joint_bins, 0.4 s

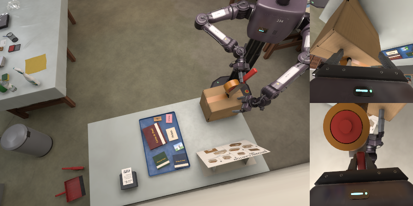R joints 84 56 -103 128 -3 -44 62, 545 -41 423, 83 44 -34, -56 69 -45, 22. L joints 85 7 -111 40 -48 42 45, 640 -8 248, -4 -58 -81, 100 -5 -2, 110. Torso joints 919. Base. Camera 1377 -203 1492, -36 -28 -89, -43 90 -10

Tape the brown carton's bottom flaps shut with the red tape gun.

126 87 99 136 188 73 72 0 128 128 128 128 128 128 128 254 129 128 128 128
